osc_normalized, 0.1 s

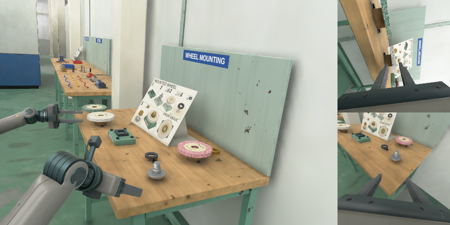R 587 -428 60, 76 30 -57, 37 -93 0, 88. L 776 344 46, 87 -49 0, 0 0 100, 38. Base. Camera 211 -1017 490, 64 72 -26, 76 -65 7

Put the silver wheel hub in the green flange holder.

[0.102, 0.027, 0.016, -0.022, 0.035, 0.087, 0.01, 0.000, 0.000, 0.000, 0.000, 0.000, 0.000, 0.41, 0.000, 0.000, 0.000]
